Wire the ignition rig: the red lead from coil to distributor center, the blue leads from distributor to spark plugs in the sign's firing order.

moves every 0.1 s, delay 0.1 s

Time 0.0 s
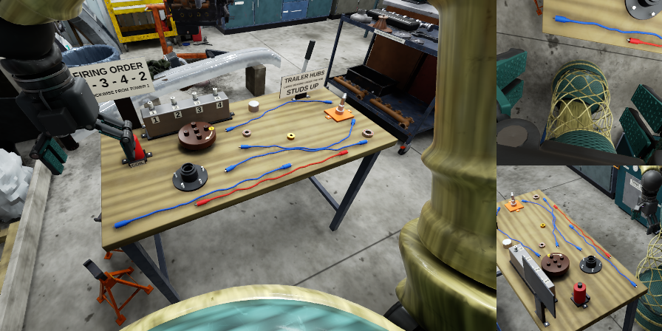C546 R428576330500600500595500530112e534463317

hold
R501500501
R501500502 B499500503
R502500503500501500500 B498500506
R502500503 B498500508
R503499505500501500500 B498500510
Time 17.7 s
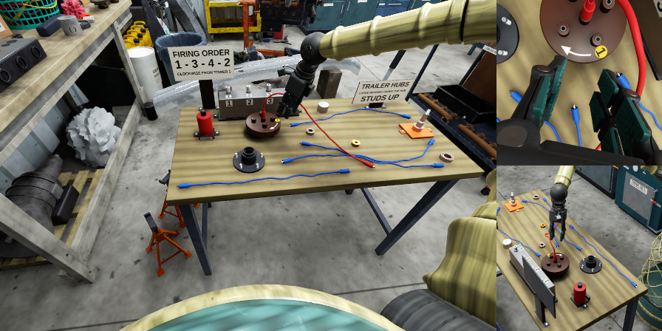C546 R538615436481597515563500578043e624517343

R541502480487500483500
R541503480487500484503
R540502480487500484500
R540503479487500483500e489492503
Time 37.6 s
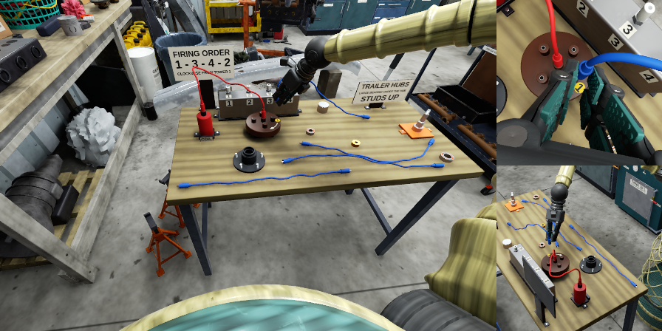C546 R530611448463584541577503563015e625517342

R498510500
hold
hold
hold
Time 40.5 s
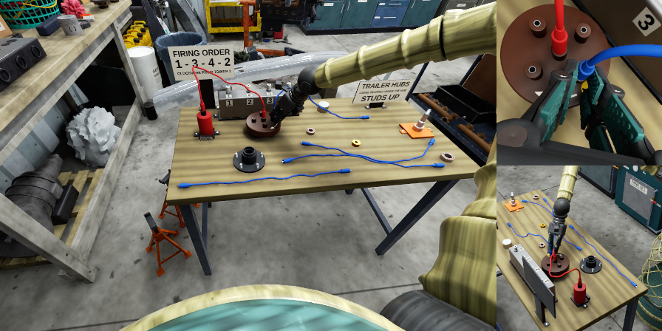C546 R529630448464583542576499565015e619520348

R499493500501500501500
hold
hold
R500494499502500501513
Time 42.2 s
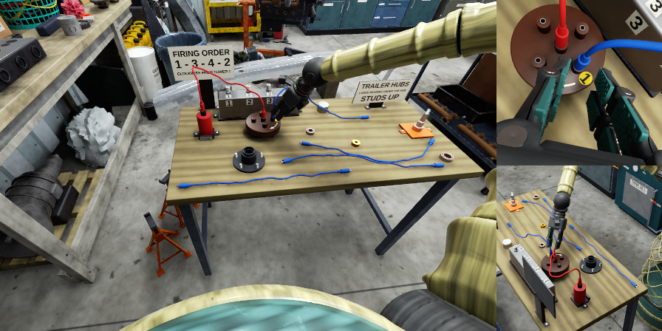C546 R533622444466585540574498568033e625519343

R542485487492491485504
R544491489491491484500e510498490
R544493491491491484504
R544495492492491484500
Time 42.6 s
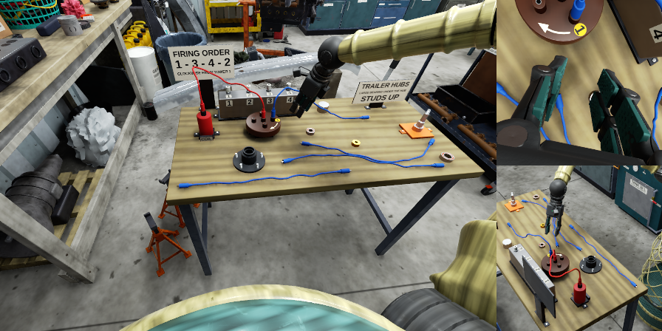C546 R548615439478593528565492576040e632517336

R544495493493491483500
R544496495493491482500e495492498
R544497499493491482505e493493501
R544501503493492483500e489492505
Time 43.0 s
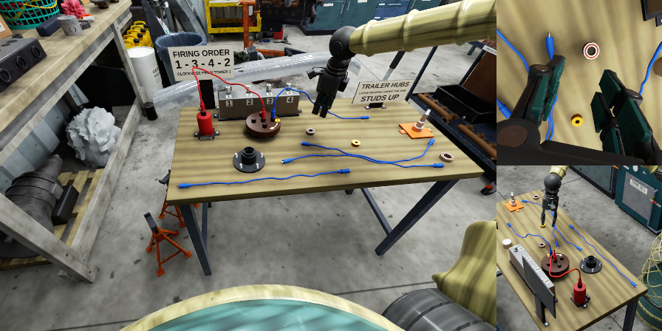C546 R570613436501599515550486586044e632514334

R542501508494492483500e485492509
R540502512494492482500e481494513
R539503515493491482500e477496517
R539506520493491483500e475499520
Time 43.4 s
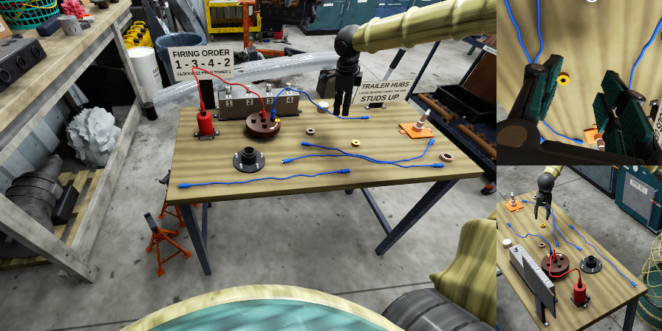C546 R588613439524597508535484592049e627512337

R538507524494492483503e473503523
R536508528494492482500e470507527
R534509531494491482500e468511529
R532511534494490483500e467515530
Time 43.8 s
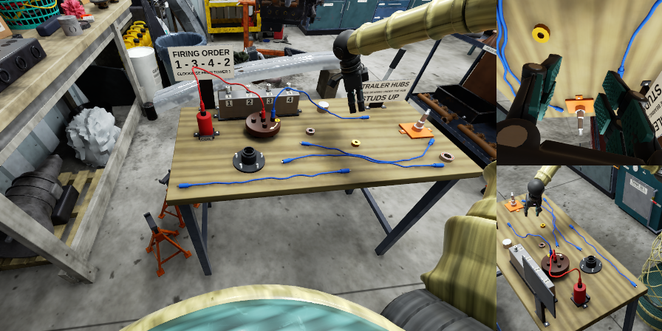C546 R605616449546589502519487597052e616513346

R532512535494490483500e468520529
R532512535495491482500e468523528
R531513534496490482500e471526526
R530518532497490483500e474528524
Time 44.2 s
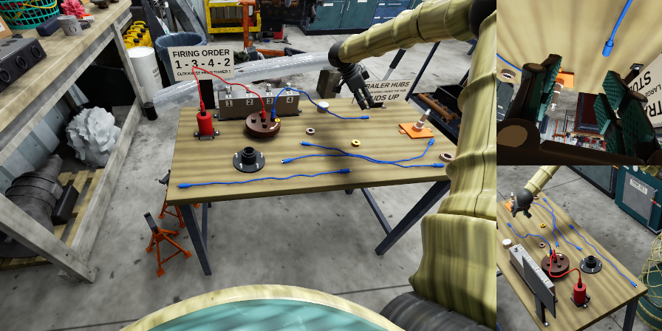C546 R620621464566575502504494600052e603521359

R529522528498490484500e477530522
R521524518498493488500e484526515
R512522507499496493500e492520510
R504512501
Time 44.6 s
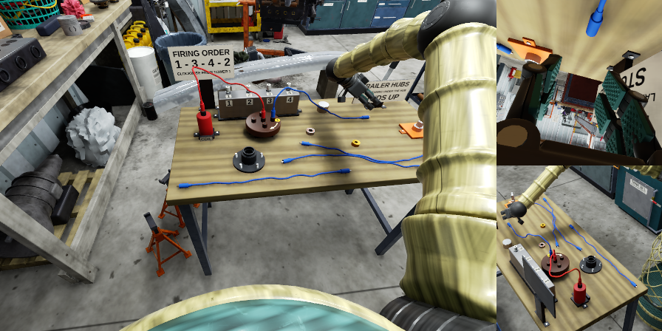C546 R632630475580560508491500600052e594534367

hold
hold
hold
R500507500500499500492
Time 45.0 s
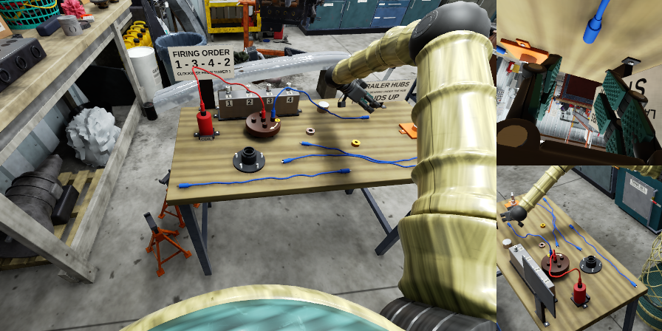C546 R633633475581558509489500599052e593536369

R501514500500499500483
R501519499500499499500
R501520499500499499500
R500518499500499500500
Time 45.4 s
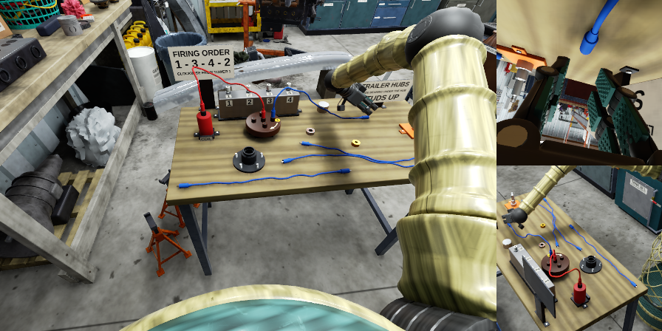C546 R633638475581558510488500599035e592539370

R500515499
R499510499e503508501
R499506500e503505500
hold
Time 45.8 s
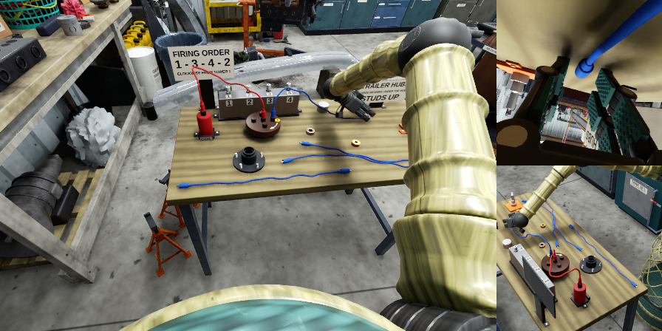C546 R633646475581557510487500599035e592543371

R500502500500500500497
hold
R500502500500500500490
R500502499500500500490
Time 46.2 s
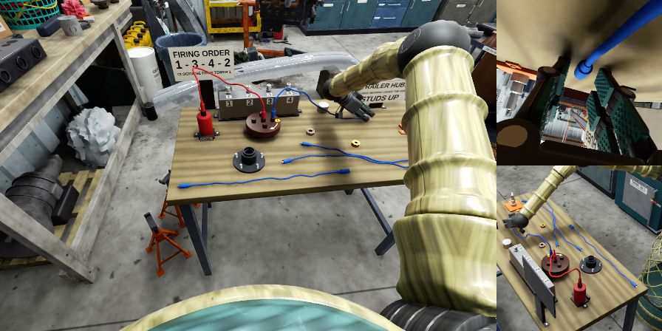C546 R633646475582557511487500599033e592544372

R500502499500500501475
hold
hold
R500502500
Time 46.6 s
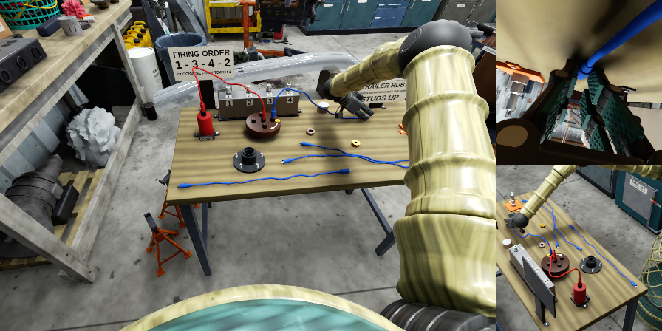C546 R633646475581557511487500599015e592544372

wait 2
R498493501500500502500
R493483502500500504500
R483470504501501507500
R473462504503502509500e507477490
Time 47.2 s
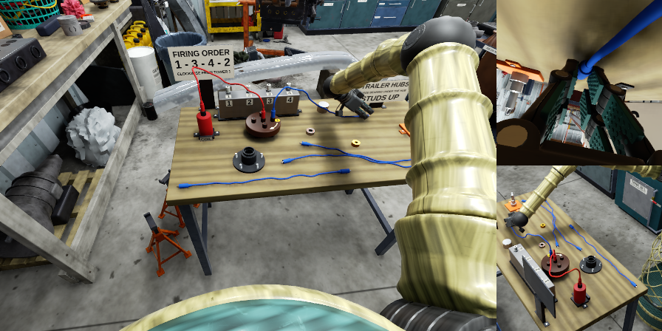C546 R632643476580560511487500599015e592541370

R464462505504502511500
R460468505505502512500
R456470506506502512500
R453471506506501511500e500481492
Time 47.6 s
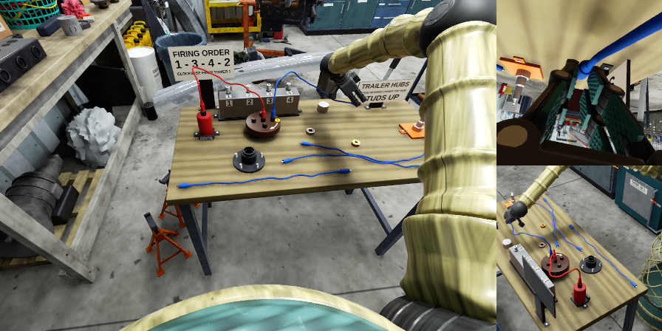C546 R618628478570571513490492599015e594530366

R453471506506500511500
R454472505506501512500
R454472505505501512500
R454471504505500512500e501487493
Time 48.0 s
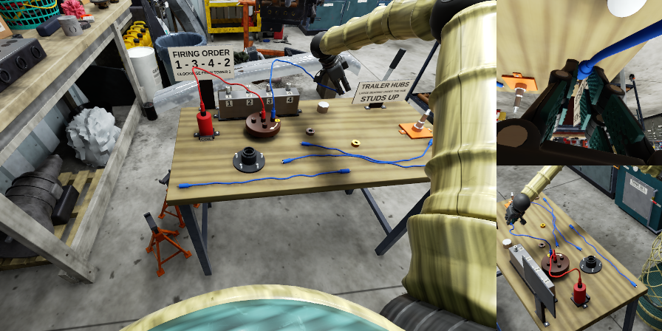C546 R598616481557580519494481598015e593522363

R454470503504500512500e502489493
R455469503504500513500e500489494
R455469503503499512500e498490495
R455469503502499512500
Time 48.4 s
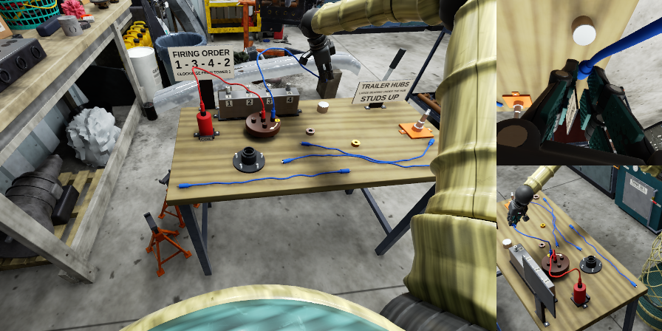C546 R577603482542588524498474597015e592517361

R456468502502500512500
R456467501501500513500
R455469500500499513500e495497500
R454471501500499513500e494500502
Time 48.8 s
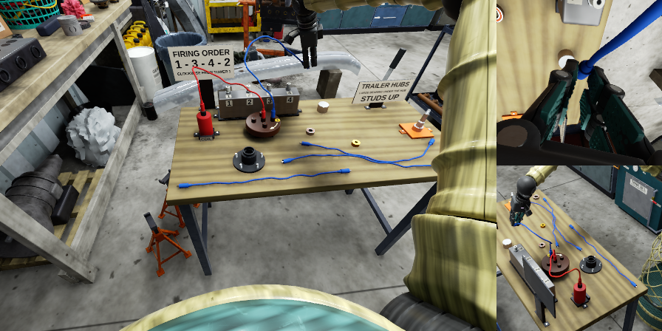C546 R558589483525593527503472596015e590513359

R452477501499500514500e491501504
R449481501498500515500e489504506
R447488500498500516500e489508508
R445495500497500517500e489512510
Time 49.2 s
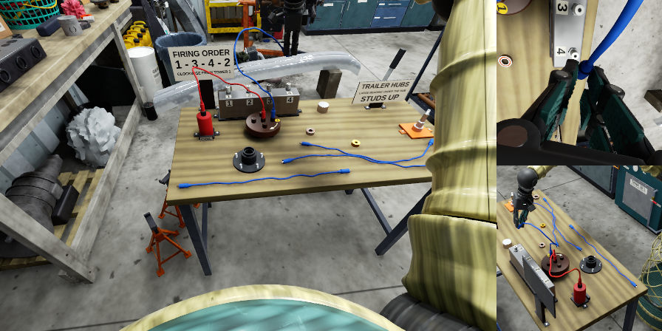C546 R537578484505597525508474596015e586513361

R445503500496501518500e489516512
R446510501495501518500e488520513
R448517500495501518500e490524513
R449521500495502518500e492526513
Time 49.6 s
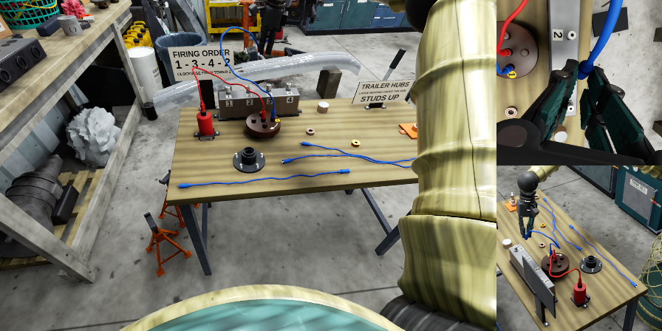C546 R516578484484596521514482597015e580520366

R451524500496503518500
R453526500496503517500
R460530500497502516500
R469533501498502514500
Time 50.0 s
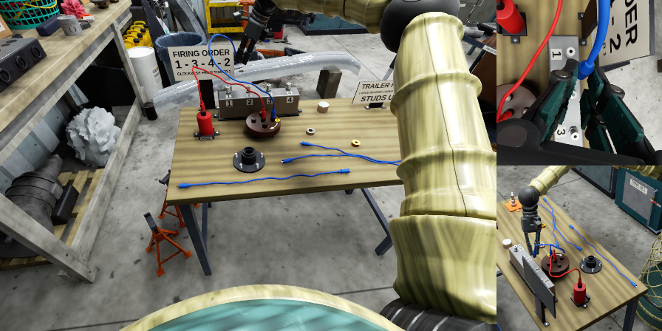C546 R492588484457589514521495598015e576530372

R483530501499502510500
R493522500500501506500
R498512499
hold
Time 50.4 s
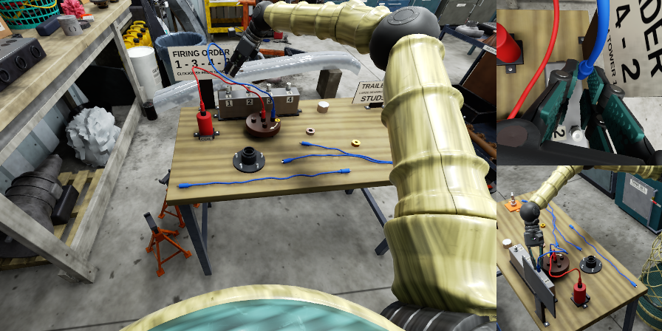C546 R483600485445582513523500597015e577540374

hold
hold
hold
hold
R500506499
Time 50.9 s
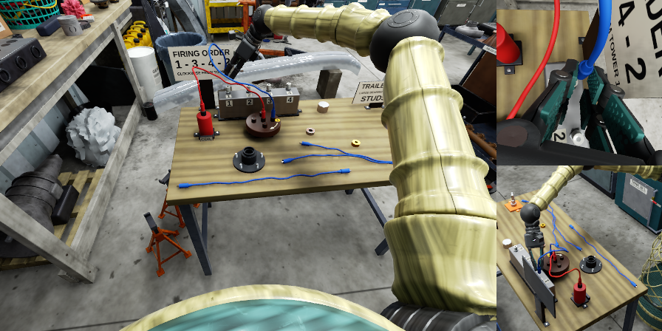C546 R483601485444582514523500597015e577540375

R501512498
R501516497
R501516498e505509501
R500515498
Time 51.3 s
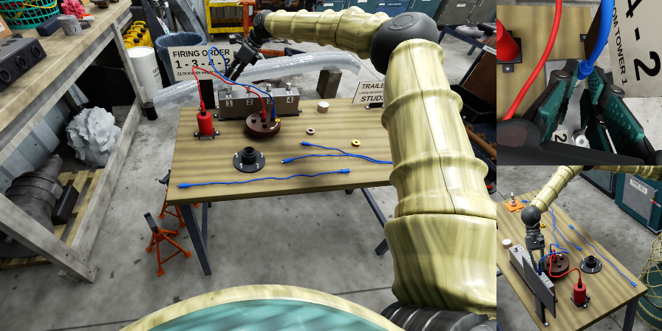C546 R483605484444582514523500597015e578542375

R500514499
R500512499
R500511499500500499500
R499514499499500498500
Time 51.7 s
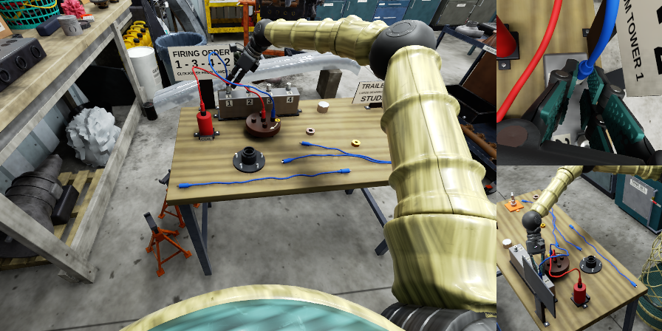C546 R483611484444582514523500597015e579545376

R499517500499500497500
R499519500499500496500
R499518500498500496500
R499518500498500496500
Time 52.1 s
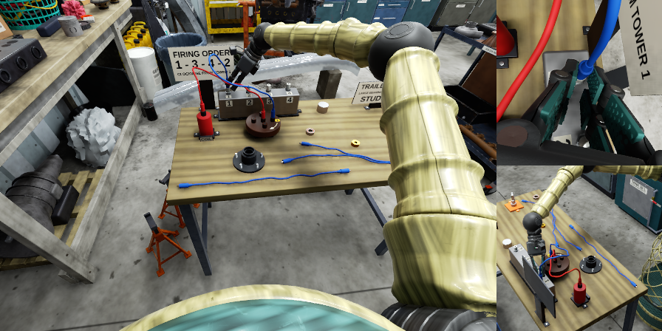C546 R483613484445582515524499597015e578546376

R499517500
R499510500498500498500
R499502500499499500500
R499500500
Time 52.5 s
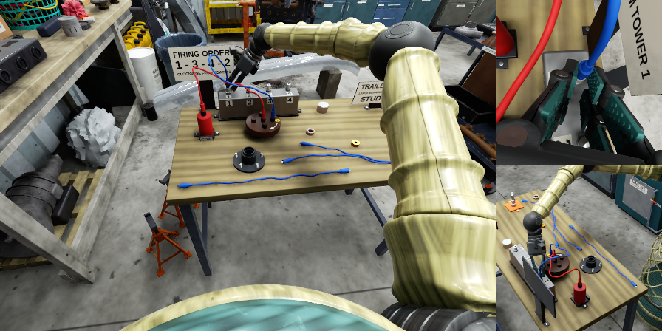C546 R483613484444582515524499597015e579545376

R499500500
hold
hold
R499499500
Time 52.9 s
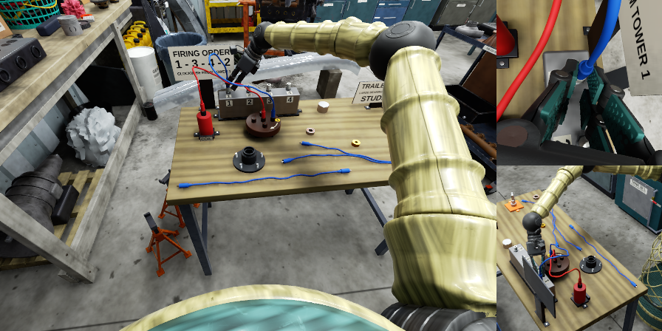C546 R483613484444582514523500597015e579545376

hold
R499498500
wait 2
R499498500500501500513
hold
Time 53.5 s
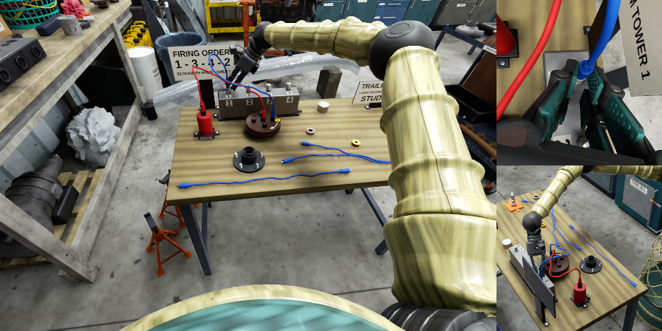C546 R483613484445582513523500597015e578545376

hold
hold
R503496499499501501500
R508488497498502501500
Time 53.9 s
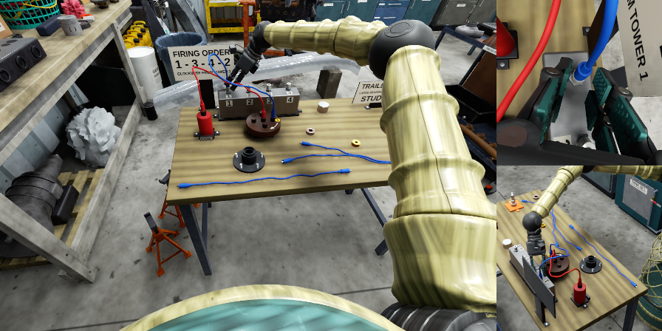C546 R483612484445582514524500597028e578545376

R515480495495506500504
R519476492492510499500e513483492
R520477490490513498500e512480491
R519483489489515497500e509479491
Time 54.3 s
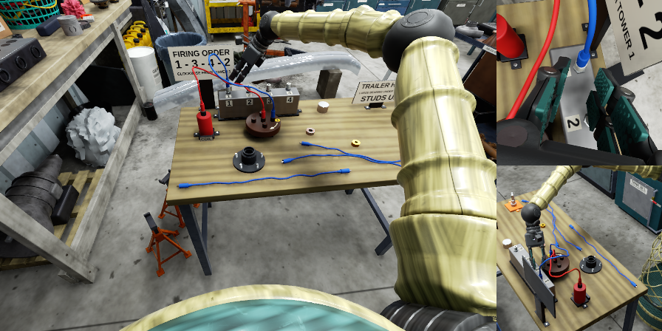C546 R490604481446583513535509593032e583540373

R516488490489515496503e505482492
R515491490489515496500e503483493
R514491490489515497500
R514492488488514498500
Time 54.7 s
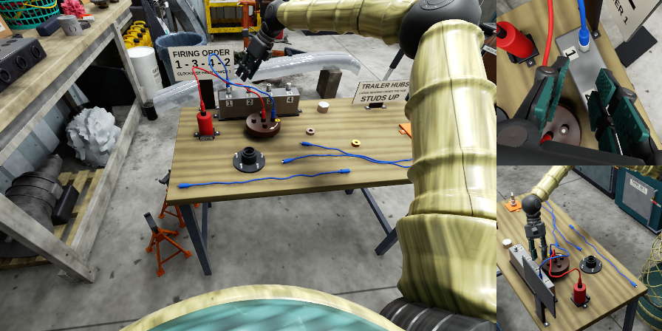C546 R497600477452587511554519582035e586531370

R514493488488514499504
R514493489488514500500
R514493489488514500500
R514494489488514501500
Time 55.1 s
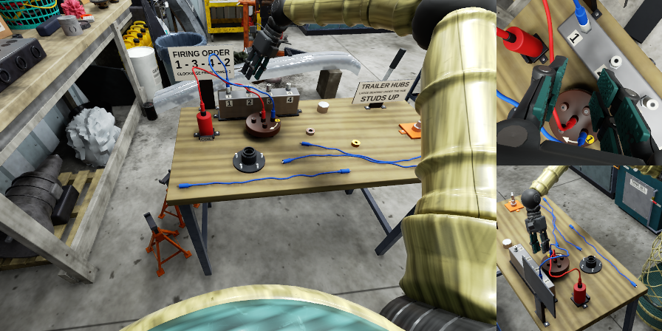C546 R504596472455589504572533561039e588526367

R514494489488514502504
R515494488488514502500
R514494488488514503500
R514494488489515504500
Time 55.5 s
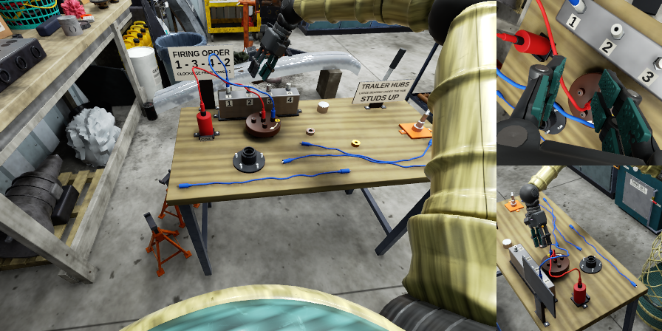C546 R510594468453588499580543541043e593523364

R515497487489515504503
R516497487490514504500e522500490
R516499487490515504500e524501489
R517500486490515504500
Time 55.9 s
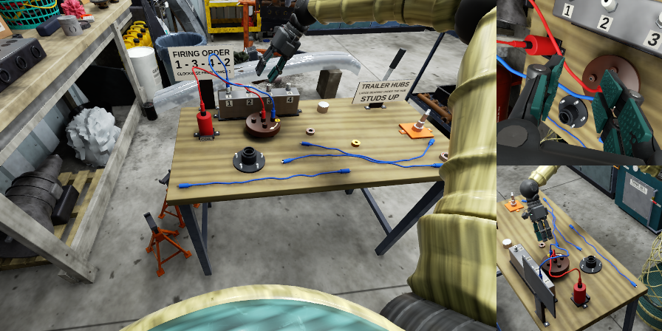C546 R517592462446584496584554511046e601522360

R517501486490515503503
R517502486491516503500
R517504486491516503500
R518505485490516503500
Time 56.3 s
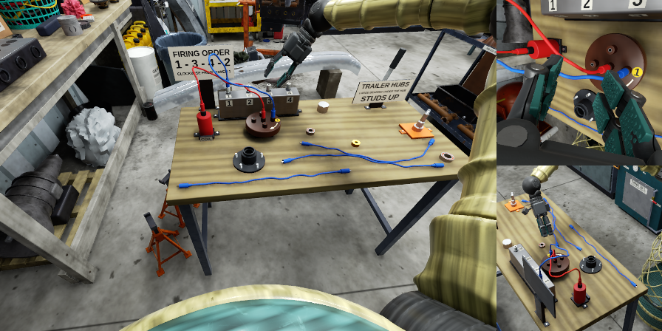C546 R525593456441581498580558482049e612521354

R518507485490515502500
R517509486490515501500
R516509486490516501503
R517510486490516501500
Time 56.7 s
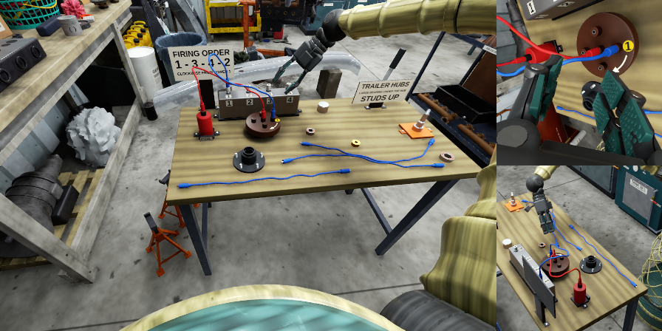C546 R533597449438578500570556456050e620519347

R517512486490515501500e517502488
R516513487489514502500e515503490
R515514488488514502500e512502491
R514514488488514502500
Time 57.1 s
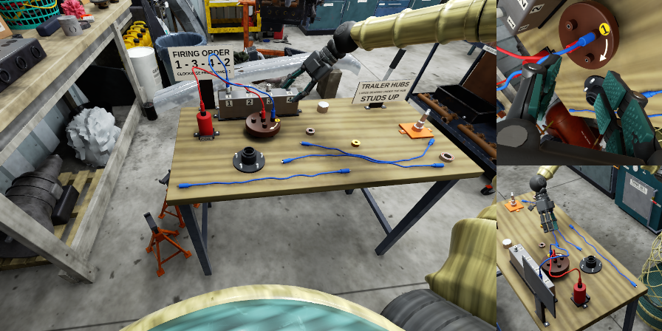C546 R540603444436577502556548433052e627519341

R514514488489514502500
R514514488489514503500
R514514489488514504500
R513515489489514504500
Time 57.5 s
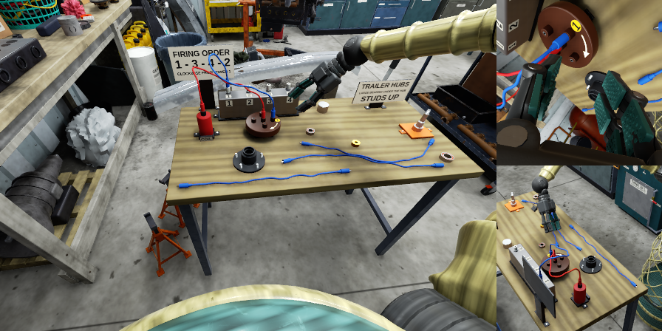C546 R546608439434575503540538417052e633520337

R513514490490515505500
R512514489490515506500
R512515489490514506500
R512515490491514507500
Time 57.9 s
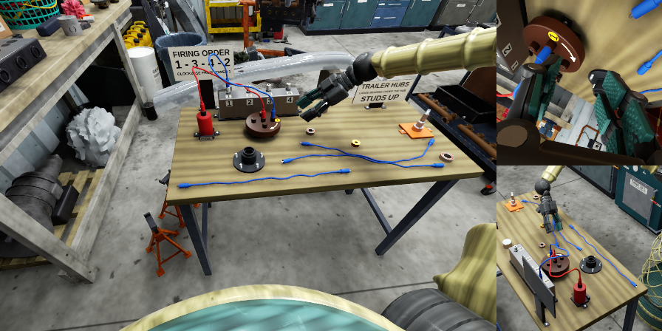C546 R552616434428569507514524404052e639523333

R511516490492515507500
R511516490492515508500e521519486
R509517492492515508500e521522486
R507521493492515508500
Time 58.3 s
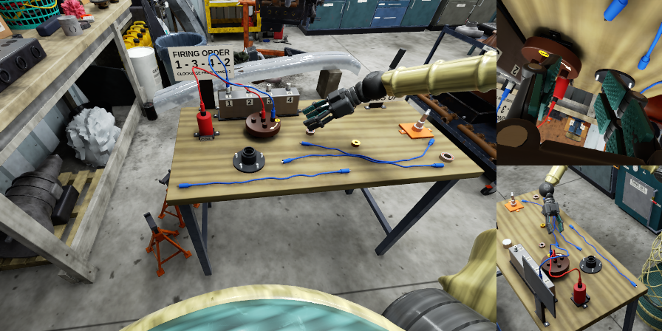C546 R557622431424563514493513401052e647530327

R503523495493513506500
R498523497495509504500
R496517500497505502500
hold
